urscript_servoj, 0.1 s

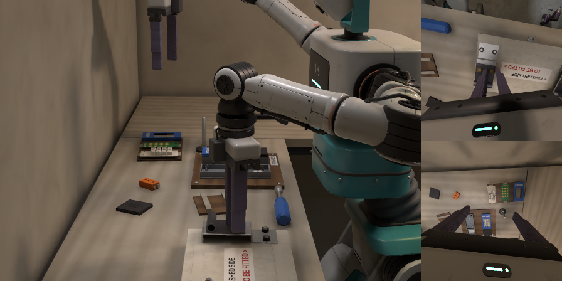R joints 133 33 -112 72 -57 104 -128, 496 -233 268, 0 0 -100, -26 -96 0, 128. L joints 106 79 -94 119 -82 98 -127, 366 367 73, 0 0 -100, -22 97 0, 23. Torso joints 302. Base. Camera 471 1493 560, -5 -96 -28, -100 5 0
servoj([2.3160, 0.5716, -1.9498, 1.2624, -1.0002, 1.8132, -2.2326]) # right
rq_move(0) # right
servoj([1.8461, 1.3788, -1.6483, 2.0692, -1.4291, 1.7163, -2.2181]) # left
rq_move(209) # left
set_torso([0.302])
set_base([0.000, 0.000, 0.0000])

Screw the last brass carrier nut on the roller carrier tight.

servoj([2.3665, 0.6764, -2.0102, 1.2788, -1.0201, 1.8399, -2.2111]) # right
servoj([1.9320, 1.3370, -1.6768, 2.0620, -1.3500, 1.7248, -2.1307]) # left
rq_move(203) # left
set_base([0.000, 0.000, 0.0001])
